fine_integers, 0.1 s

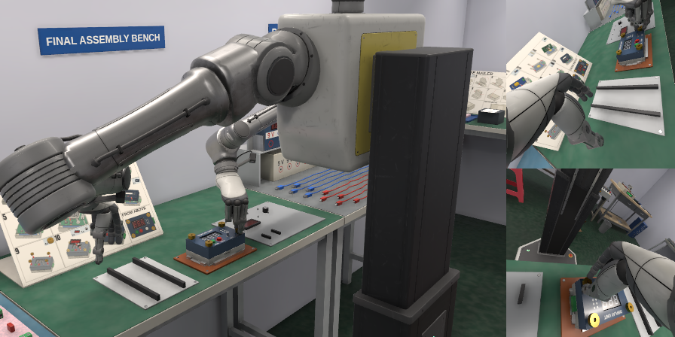R 388 -40 873, 0 -1 -100, -83 55 0, 4, tips 16 36 134, 17 66 135, 7 48 72, -11 44 63. L 461 313 914, 0 0 -100, -64 77 0, 84, tips 11 -1 133, 26 -101 135, 7 -101 135, -11 -43 71. Base. Camera -497 899 1418, 64 -72 -28, -75 -66 0
38764,-4003,87345,14864,-27616,117,433,1615,3607,13431,1701,6562,13480,663,4758,7150,-1056,4401,6330,46144,31331,91434,-10704,29520,-25,8364,1053,-111,13345,2605,-10094,13519,731,-10095,13530,-1072,-4334,7144,0,0,0

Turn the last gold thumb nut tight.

38747,-3982,87358,11853,-29106,-4,0,1702,4968,13017,1859,5372,13116,663,4758,6852,-1054,4479,6135,46164,31366,91422,-10707,29518,-14,8395,1071,-121,13348,2604,-10055,13517,730,-10110,13531,-1070,-4333,7154,5,-2,-2
